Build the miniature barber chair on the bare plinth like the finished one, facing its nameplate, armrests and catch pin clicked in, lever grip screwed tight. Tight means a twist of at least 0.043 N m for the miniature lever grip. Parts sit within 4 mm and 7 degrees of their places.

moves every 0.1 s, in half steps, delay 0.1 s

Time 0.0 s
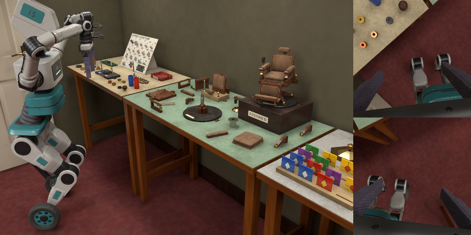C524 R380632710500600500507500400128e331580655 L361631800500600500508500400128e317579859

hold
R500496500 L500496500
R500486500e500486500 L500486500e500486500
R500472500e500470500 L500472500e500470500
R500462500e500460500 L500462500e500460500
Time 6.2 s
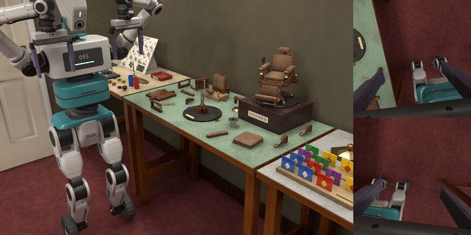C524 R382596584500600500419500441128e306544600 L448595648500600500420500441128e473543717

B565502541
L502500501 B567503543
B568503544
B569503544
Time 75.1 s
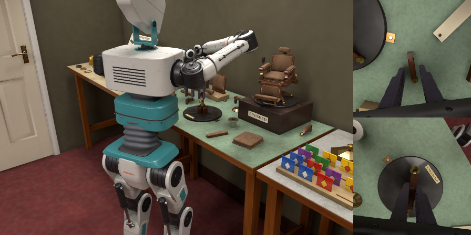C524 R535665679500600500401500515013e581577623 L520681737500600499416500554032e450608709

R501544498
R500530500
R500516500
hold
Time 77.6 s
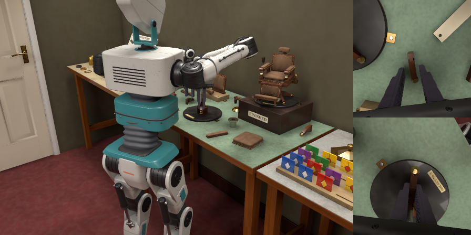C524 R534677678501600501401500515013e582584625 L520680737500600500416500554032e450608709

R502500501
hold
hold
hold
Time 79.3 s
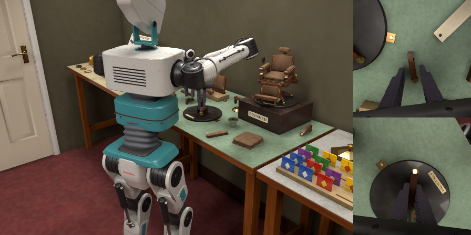C524 R534678678500600500401500516013e582585625 L520681737500600499416500554032e450609709

hold
hold
R499500502500500500500
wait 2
R500502503
hold
R497502503
hold
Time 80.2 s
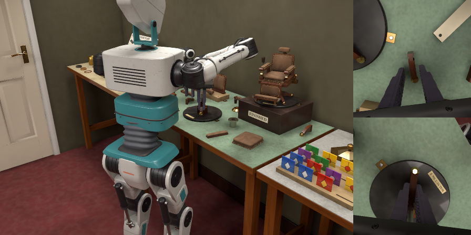C524 R534678678500600500401500516013e582585626 L520681737500600500416500554032e450608709

R499502502
hold
R500502500
hold
R501502498
hold
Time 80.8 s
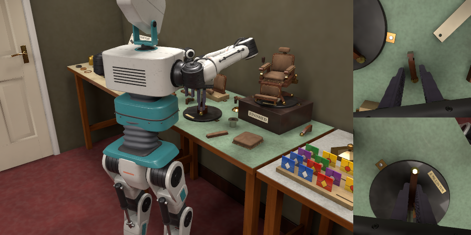C524 R534678678500600500401500516013e582585626 L520681737500600499416500554032e450608709

R502504501
R502506501
R500510500
R500516500
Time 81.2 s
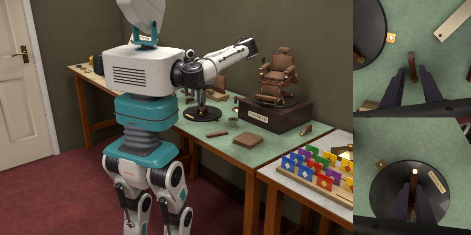C524 R534678678500600501401500516013e582585625 L520681737500600500416500554032e450608709

R500520500
R500524500
R502526501
R502526501
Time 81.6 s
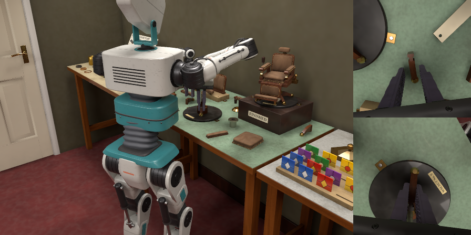C524 R534680677501600501401500516014e582586626 L520681737500600500416500554032e450608709

R502502501500500500500
R500498503499500502500
hold
hold
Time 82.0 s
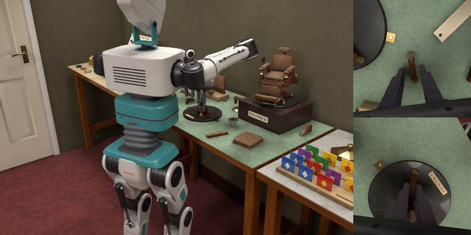C524 R534680677500600500401500516013e582586626 L520681737500600499416500554032e450609709

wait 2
R502498501
R502492501
R500484503500500500500
R499478502
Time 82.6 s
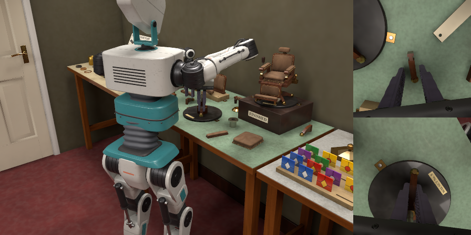C524 R534680677500600500401500516013e582586625 L520681737500600499416500554032e450608709

R500474500
R500478497
R500484497
R500490500
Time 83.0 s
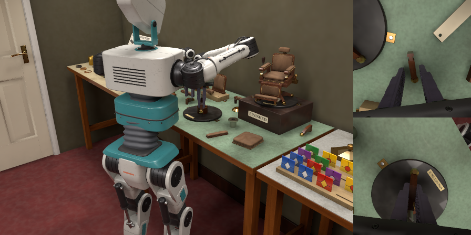C524 R534675678500600501401500516013e582584624 L520681737500600499416500554032e450608709

hold
hold
hold
R500482500
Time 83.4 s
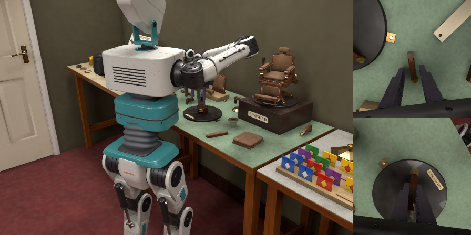C524 R534673678500600500401500516013e582583624 L520681737500600499416500554032e450608709

R500460500
R500442500
R502438494496496499500
R514468462486482495500
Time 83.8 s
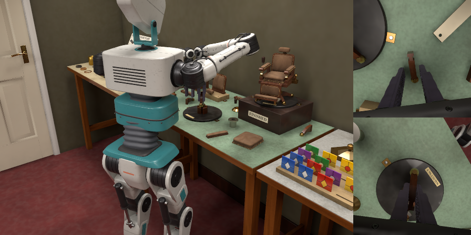C524 R534664678500600500401500515013e582580623 L520681737500600499416500554032e450608709

R529506430475466492500
R535538417470460492500
R534554418470462495500e507518498
R533562423470466498500
